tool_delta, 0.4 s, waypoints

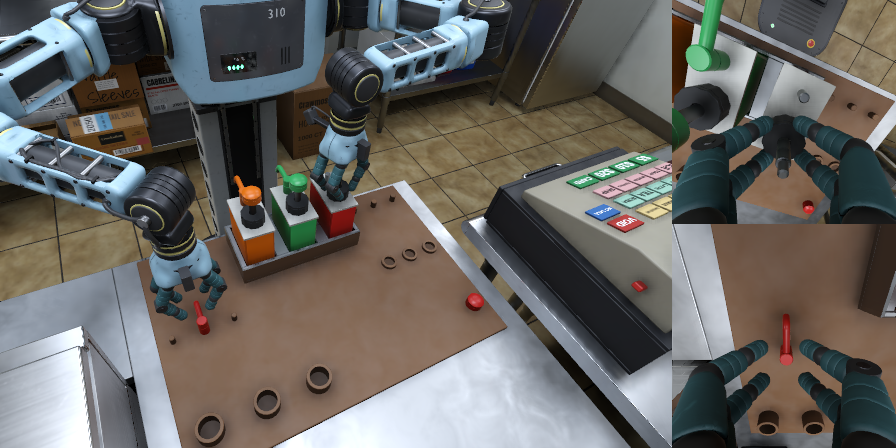R -180 620 358, 3 100 -7, 89 0 46, 28, tips 18 -22 131, 19 22 131, -19 22 131, -19 -22 131. L 55 539 571, -1 100 0, 66 1 75, 17, tips 19 16 129, 19 -17 130, -19 -18 130, -19 18 130. Base. Camera 703, 7 75 66, 100 -9 0

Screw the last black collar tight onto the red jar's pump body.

R500500500500500500501t500499500i500500500m500500500r500499500 L498501498500500501516t499510500i500490500m500491500r500509500 B500500500
